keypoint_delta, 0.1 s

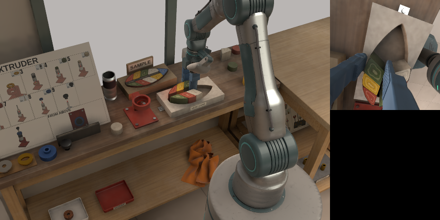R 124 995 1176, -1 100 -9, 46 -7 -89, 39. Base. Camera 1049, 1 69 72, 100 -2 0

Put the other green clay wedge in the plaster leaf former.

R500499501492502512507500485 B500500500
